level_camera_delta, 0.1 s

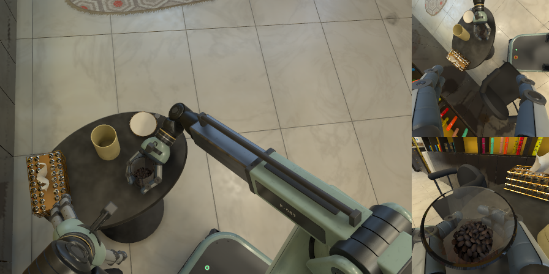R -83 1111 281, -55 34 -76, -81 0 58, 31, tips 0 -42 145, 12 4 144, -12 9 145. L -125 728 89, -2 94 33, 76 23 -61, 126, tips 0 75 145, 12 -74 147, -12 -74 147. Camera 1880, 11 93 36, 99 -12 0

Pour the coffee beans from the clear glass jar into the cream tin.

R508480525500502500469t500518497i500486495m500483494 L500500500
